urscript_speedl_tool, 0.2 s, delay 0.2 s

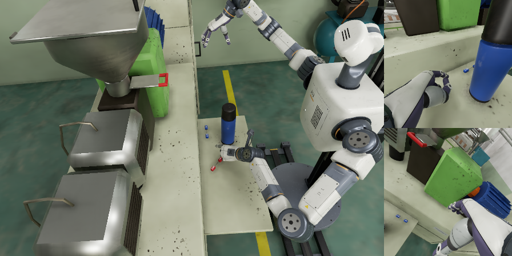R 71 588 1085, 0 100 0, -100 0 -4, 96, tips 15 -12 123, 21 106 124, 4 106 125, -13 107 122, -28 104 102. L 104 1003 744, 6 83 55, 98 6 -20, 0, tips 33 -78 94, 29 -110 121, 5 -40 64, -10 -37 59, -22 -37 55. Camera 1074, -6 74 67, 100 8 0

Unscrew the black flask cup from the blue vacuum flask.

speedl(in_tool([0.000, 0.000, 0.000, 0.00, 0.00, 0.00]), a=5) # right
rq_move(0) # right
set_thumb([0.000, 0.000, 0.000]) # right
set_index([0.000, 0.000, 0.000]) # right
set_middle([0.000, 0.000, 0.000]) # right
set_ring([0.000, 0.000, 0.000]) # right
set_little([0.000, 0.000, 0.000]) # right
speedl(in_tool([0.094, -0.009, -0.005, 0.03, 0.70, -0.16]), a=5) # left
rq_move(255) # left
set_thumb([0.000, 0.000, 0.000]) # left
set_index([0.000, 0.000, 0.000]) # left
set_middle([0.000, 0.000, 0.000]) # left
set_ring([0.000, 0.000, 0.000]) # left
set_little([0.000, 0.000, 0.000]) # left
